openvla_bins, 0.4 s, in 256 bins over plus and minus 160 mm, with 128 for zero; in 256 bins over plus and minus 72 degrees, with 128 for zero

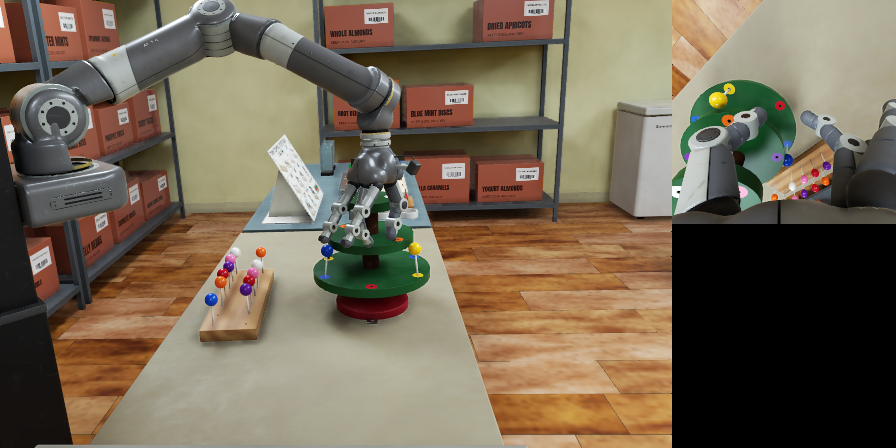R 88 19 1189, 5 98 19, -71 17 -68, 46, tips 0 -36 176, 30 124 157, 0 33 178, -30 124 157. Base. Camera 580, -4 -96 -28

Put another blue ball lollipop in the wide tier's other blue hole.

47 140 116 127 143 138 78 128 128 128 128 128 128 128 128 128 128 128 128 128 128 128
